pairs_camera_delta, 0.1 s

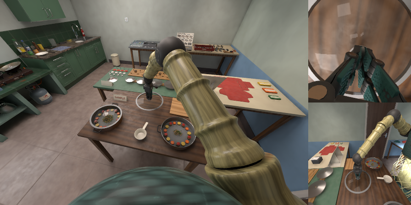R -48 -55 1022, 0 72 69, -34 65 -68, 7. Camera 803, 0 -72 -69

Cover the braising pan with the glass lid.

position x=+31 y=+27 z=-31 rotation rx=-0.3 ry=+0.2 rz=+0.0 grip=-7
